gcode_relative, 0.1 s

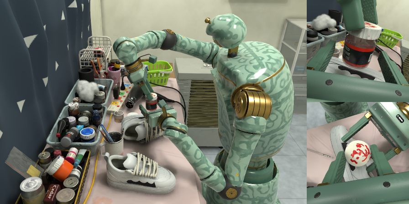R 499 71 241, -48 4 -88, 6 100 2, 46. L 493 70 183, 41 -91 -2, -91 -41 1, 80. Camera 509 1079 770, -2 -87 -49, -100 1 2

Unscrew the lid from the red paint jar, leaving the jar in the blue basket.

T1 G91 G1 X0.0 Y0.0 Z0.0 A0.0 B0.0 C0.0 S36.5
T2 G91 G1 X0.5 Y0.0 Z-0.5 A0.0 B0.0 C0.0 S84.6
